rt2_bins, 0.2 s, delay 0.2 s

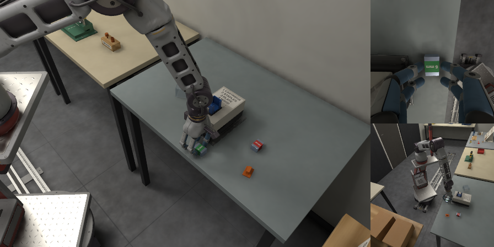R 741 70 23, 1 0 -100, -71 -70 0, 33, tips 19 -24 147, 18 25 147, -18 25 147, -18 -25 147. Base. Camera 682 -541 829, 2 66 -75, 100 -3 0

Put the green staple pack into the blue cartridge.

0 128 128 128 128 128 128 237 128 131 125 128 123 124 128 123 124 128 133 124 128 128 128
